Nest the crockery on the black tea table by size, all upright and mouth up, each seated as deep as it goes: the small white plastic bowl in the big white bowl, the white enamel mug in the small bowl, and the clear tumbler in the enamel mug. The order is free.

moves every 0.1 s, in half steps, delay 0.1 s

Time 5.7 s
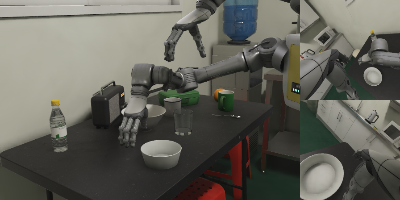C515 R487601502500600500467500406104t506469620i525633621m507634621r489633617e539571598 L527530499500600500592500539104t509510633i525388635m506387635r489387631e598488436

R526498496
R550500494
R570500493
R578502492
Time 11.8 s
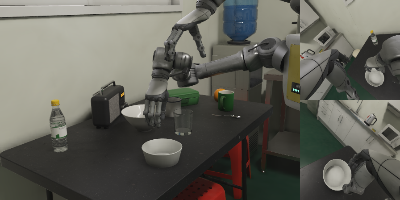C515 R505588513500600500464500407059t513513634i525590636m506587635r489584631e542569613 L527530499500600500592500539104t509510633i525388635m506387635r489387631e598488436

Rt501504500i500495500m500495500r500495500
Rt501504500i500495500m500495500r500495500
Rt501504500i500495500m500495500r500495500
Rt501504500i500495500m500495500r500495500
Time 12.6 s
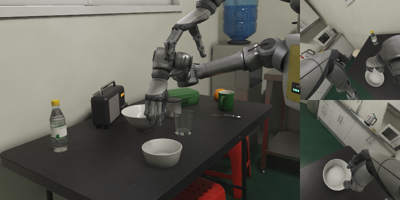C515 R505588513500600500464500407036t514523634i525577636m506574635r489572631e542569613 L527530499500600500592500539104t509510633i525388635m506387635r489387631e598488436

Rt501506500i500494500m500495500r500496500
Ri500494500m500495500r500496500
Rt501505500i500494500m500495500r500496500
Rt501505500i500494500m500495500r500495500
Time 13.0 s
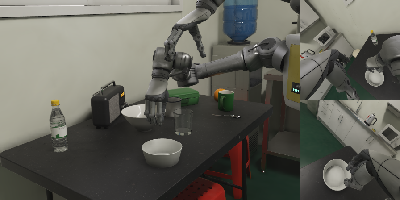C515 R505588513500600500464500407025t515528634i525570636m506569635r489568631e542569613 L527530499500600500592500539104t509510633i525388635m506387635r489387631e598488436

Rt501505500i500494500m500495500r500495500
Rt501505500i500494500m500495500r500495500
Rt501505500i500494500m500495500r500495500
Rt501505500i500494500m500495500r500495500
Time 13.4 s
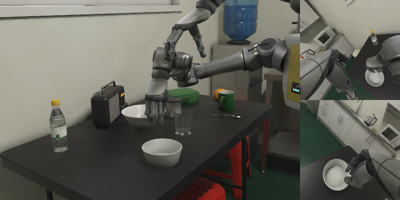C515 R505588513500600500464500407013t516534634i525563636m506563635r489562631e542569613 L527530499500600500592500539104t509510633i525388635m506387635r489387631e598488436

Rt501505500i500494500m500495500r500495500
Rt500500499i500506500m500505500r500506500
Rt499495500i500510499m500508499r500510500
Rt499491500i500513499m500514500r500509500
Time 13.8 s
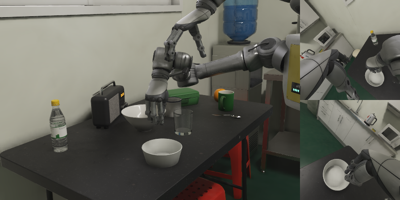C515 R505588513500600500464500407001t517540634i525557636m506557635r489557631e542569613 L527530499500600500592500539104t509510633i525388635m506387635r489387631e598488436

Rt498489500i500511500m500512500r500509500
Rt498489500i500512500m500510500r500508500
Rt498489500i500512500m500511500r500514500
Rt498489500i500512500m500511500r500510500
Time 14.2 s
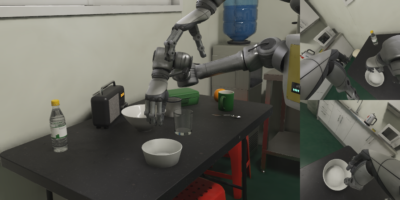C515 R505588513500600500464500407025t515530634i525570636m506571635r489568631e542568613 L527530499500600500592500539104t509510633i525388635m506387635r489387631e598488436

Rt498489500i500512500m500512500r500513500
Rt498488500i500511500m500512500r500514500
Rt498488500i500511500m500512500r500513500
Rt498489500i500511500m500512500r500513500
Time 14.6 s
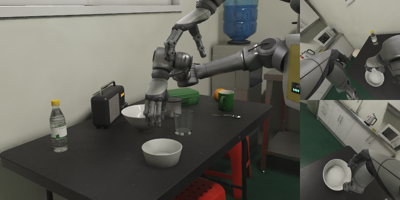C515 R505588513500600500464500407056t513515634i525587635m506587635r489586631e542568613 L527530499500600500592500539104t509510633i525388635m506387635r489387631e598488436

Rt498489499i500511500m500511500r500512500
Rt498489499i500511500m500511500r500512500
Rt498490500i500511500m500511500r500510500
Rt499491500i500511499m500511500r500508500
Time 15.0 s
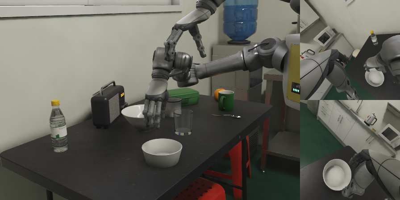C515 R505588513500600500464500407081t511503634i525600636m506600635r489600632e542569613 L527530499500600500592500539104t509510633i525388635m506387635r489387631e598488436

Rt498489497i500510497m500511498r500511498
Rt498488495i500510495m500511496r500512496
Rt499489494i499508495m500511494
Rt499488494i499508495m500511493r500511493
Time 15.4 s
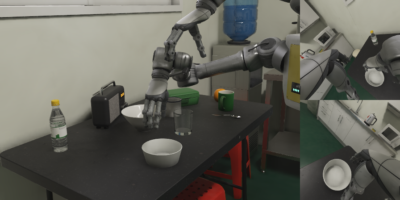C515 R505588513500600500464500407104t509490633i525613634m506614634r488613631e542569613 L527530499500600500592500539104t509510633i525388635m506387635r489387631e598488436

Rt499488495i500509494m500510493r500511492
Rt499488494i500513491m500510492r500513491
Rt499487491i500514490m500508493r500512491
Rt499487489i500513489m500509492r500512490
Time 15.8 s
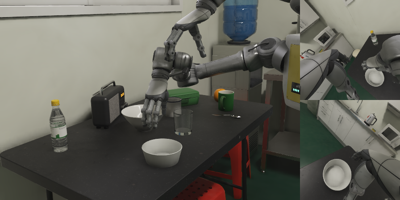C515 R505588513500600500464500407104t507474626i525626625m507628625r488629621e542568613 L527530499500600500592500539104t509510633i525388635m506387635r489387631e598488436

Rt499489490m500511491r501507494
Ri500507493m500508493r500506494
Rm500506495r500504496
hold
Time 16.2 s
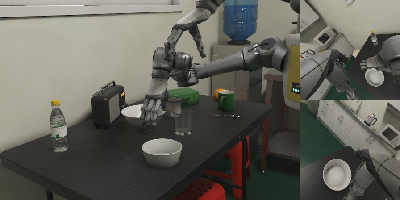C515 R505588513500600500464500407104t506461615i525639614m507640614r489640612e542569613 L527530499500600500592500539104t509510633i525388635m506387635r489387631e598488436

R504500498t500502501i500497503m500497503r500496504
R506506494t500504503i500495505m500495505
R507518485500498500500t500504503m500495505r500495505
R510532475500496500500t501506504i500495505m500495505r500495504
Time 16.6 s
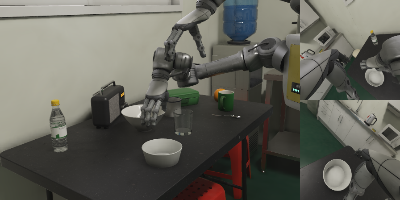C515 R505589512500600500464500407104t506462616i525639615m507640615r489639613e542569613 L527530499500600500592500539104t509510633i525388635m506387635r489387631e598488436

R514544467500496500500t500501500i501500500m500499500
R515548465500496500500t499504503i500498502m500498501
R516544467t500502501i500498502m500498502r500499501
R510530477t500504502i500497502m500499501
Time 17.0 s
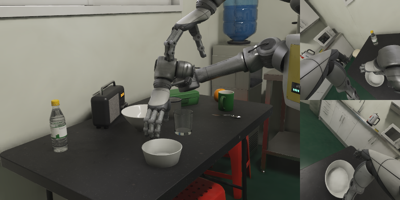C515 R507597506500600500467500406104t506466618i525636618m507636618r489634616e542574609 L527530499500600500592500539104t509510633i525388635m506387635r489387631e598488436

R507516485t500501500i500499500
R504506494i500499501m500499501
R504500498
hold
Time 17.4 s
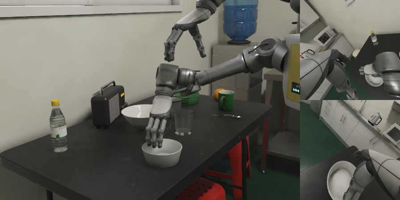C515 R508602503500600500467500406104t507469620i525634619m507635620r489634617e543577606 L527530499500600500592500539104t509510633i525388635m506387635r489387631e598488436

hold
R502508500
R502520500
R502536500
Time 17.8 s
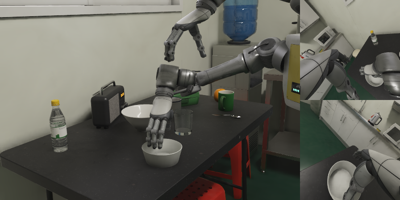C515 R509603503500600500467500406104t507469620i525633621m507634621r489634617e543577607 L527530499500600500592500539104t509510633i525388635m506387635r489387631e598488436

R502544500t500500502i500498501m500498501r500499501
R502538500t500504505i500495504m500495504r500495504
R502524498i500495504m500495504
R504510498t500504503i500496504m500495504r500495504
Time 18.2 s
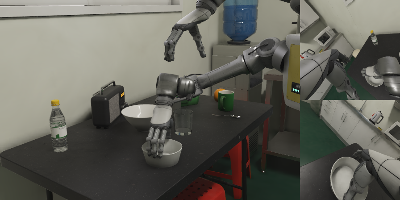C515 R508611503500600500467500406104t507471623i525630623m507631623r489631619e545582607 L527530499500600500592500539104t509510633i525388635m506387635r489387631e598488436

Rt500499500i500495504m500500499r500495504
R502500500t500502501i500498501m500499500r500495504
Rt499505503i500497501
Rt499506502i500498500m500498501r500499500
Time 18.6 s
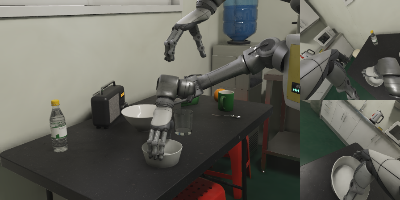C515 R508612503500600500467500406104t507472625i525628625m507629624r489626624e545582607 L527530499500600500592500539104t509510633i525388635m506387635r489387631e598488436

Rt499507503i500495502m500497502r500498501
Rt499508504i499494503m500496502
Rt499507504i499492504m500495503r500497501
R502500500t499510504r500497501
Rt499512504
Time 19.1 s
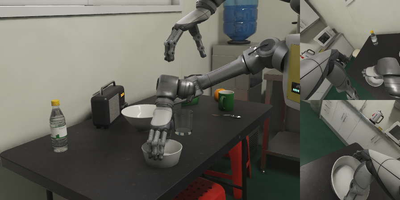C515 R508612503500600500467500406104t507473626i525627626m507627626r489626624e545582607 L527530499500600500592500539104t509510633i525388635m506387635r489387631e598488436

Rt499513505i499492503
R502498500t499514506i499491504m500496501r501497501
R504492500t498514506i499490504m500495501
R504484500t499516506
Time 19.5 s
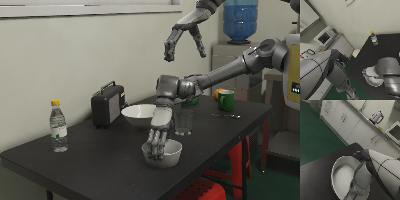C515 R508612503500600500467500406104t507473625i525627626m507626627r488626624e545583607 L527530499500600500592500539104t509510633i525388635m506387635r489387631e598488436

R502470498t499516506m500496501
R502460498t498515505i500492503
R502462500t498513505m500497501
R502472500t498507502i500496502m500498501
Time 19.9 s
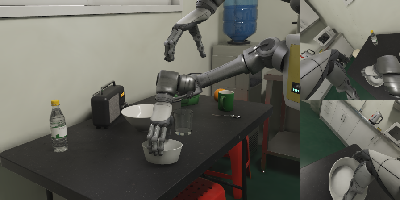C515 R509607503500600500467500406104t508484630i524619629m507623628r489623625e544580607 L527530499500600500592500539104t509510633i525388635m506387635r489387631e598488436

Rt498505501m500498501r499500500
Rt499490495i500506499m500501502r499499502
Rt499491496i500504501m500499503r500497503
Rt499496499i501502501m500498503
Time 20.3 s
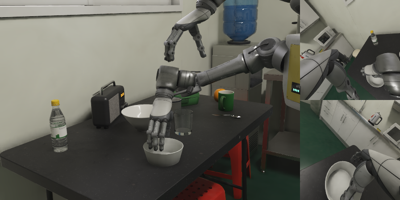C515 R508604503500600500467500406104t509489632i524617631m507621629r489623625e543578607 L527530499500600500592500539104t509510633i525388635m506387635r489387631e598488436

Rt500504502i500495503m500495503r500495503
Rt501506503i500492504m500494503r500494503
Rt500497498i500503498m500503498r500503498
Rt499491495i500509494m500509494r500508495
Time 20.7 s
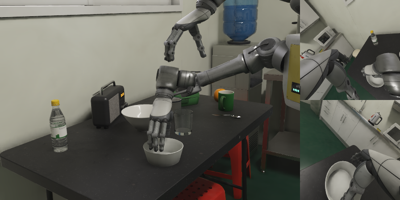C515 R508604503500600500467500406104t508485630i525618632m507618633r489619628e543578607 L527530499500600500592500539104t509510633i525388635m506387635r489387631e598488436

Rt498486494i500512492m500510492r500513491
Rt498487494i500512490m500510492r500512491
Rt499491493i500510491m500509493r500509493
hold
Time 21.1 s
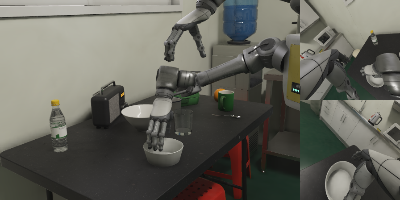C515 R508604503500600500467500406104t507474625i525628626m507627626r489629621e543578607 L527530499500600500592500539104t509510633i525388635m506387635r489387631e598488436

hold
hold
hold
hold
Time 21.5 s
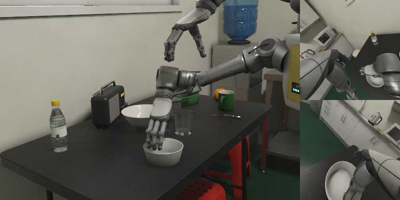C515 R508604503500600500467500406104t507469620i525634620m507633621r489634617e543578607 L527530499500600500592500539104t509510633i525388635m506387635r489387631e598488436

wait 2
Ri500499501
Rt500503503i500495505m500498502r500493503
Rt501510508i501490509m500491507r498463507
Rt502517511i501484511m500485511r499421485
Rt502516509i501486509m500483511r500421457
Rt501512506i500489506m500487508r501450449
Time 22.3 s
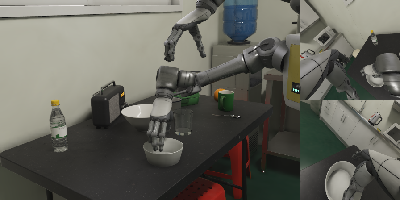C515 R508604503500600500467500406104t507478627i526625628m507626627r488593623e543578607 L527530499500600500592500539104t509510633i525388635m506387635r489387631e598488436

Ri500492504r501485467
Ri500496502r501498489
Rr501500497
R502496504t500503501i500495501m500497500r501500498
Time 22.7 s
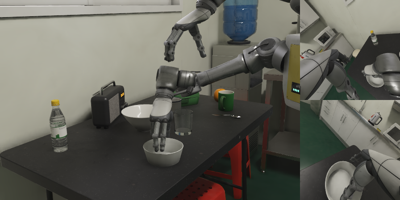C515 R508604503500600500467500406104t509490633i526613635m507613635r489543573e543578607 L527530499500600500592500539104t509510633i525388635m506387635r489387631e598488436

R503494514t501506501i500491501m500493500
R502494524496498500500t501509501i500489500m500490500
R502492532490492503500t502510500i500490499m500489500
R503492536486488503500t502509499i500491499m500489500
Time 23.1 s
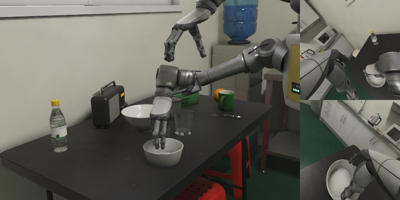C515 R508603506500600498468498405089t510498634i526602636m507605635r490543571e544578609 L527530499500600500592500539104t509510633i525388635m506387635r489387631e598488436

R503494538482486503500t501509500i500490500m500489500
R503494536480484504500t501509500i500490500m500489500
R503494536480484504500t502510500i500489500m500489500
R503492536482484503500t502510500i500490500m500489500
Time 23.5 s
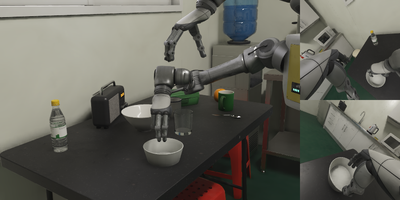C515 R509602513498599487477487404068t511507634i526591635m506593635r490543571e549579620 L527530499500600500592500539104t509510633i525388635m506387635r489387631e598488436

R503492536482484503500t502510500i500495500m500495500
R501494536480486504500t501503500i500496500m500495500
R503496538480486504500t500503500
R503498534484488503500t500499500i500499500m500499500
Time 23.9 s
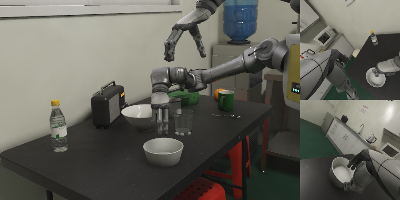C515 R509601520497596473488473404048t513518634i526582635m506583635r490543571e555580630 L527530499500600500592500539104t509510633i525388635m506387635r489387631e598488436

R502502528492492501500t500506500i500497500m500497500r500500499
R501506518498496500500t500502500i500500501m500499500r499500500
Rt500504500i500499500m500498500
Rt500499500i500501500m500501500r500500501
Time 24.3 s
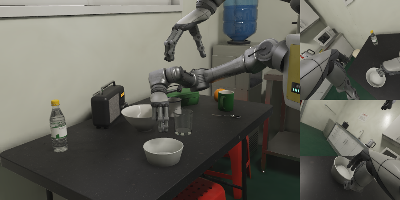C515 R508602526498594466495466406043t514521634i526580636m506580635r489543571e559580636 L527530499500600500592500539104t509510633i525388635m506387635r489387631e598488436

hold
R504498500t500499500
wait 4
R504506496t501503500i500497500m500497500
R504514494t501505500i500495500m500495500
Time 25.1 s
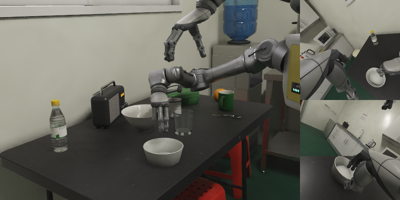C515 R509602526498594466495466406044t514521634i526580635m506581635r489543572e559580636 L527530499500600500592500539104t509510633i525388635m506387635r489387631e598488436

R501520492i500495500
R501520492t501504500i500495500m500495500
R501520492t501504500i500495500m500495500
R501520492i500495500m500495500
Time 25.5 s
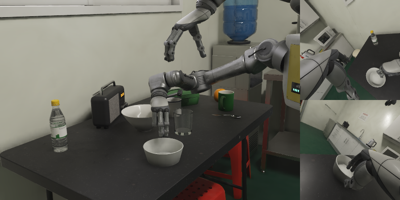C515 R509606524498594466495466406032t514526634i526574635m506575635r489543572e559582635 L527530499500600500592500539104t509510633i525388635m506387635r489387631e598488436

R501516492t501504500i500495500m500495500
R502512494t501504500i500495500m500495500
R502506496i500495500m500495500
Rt501504500i500495500m500495500
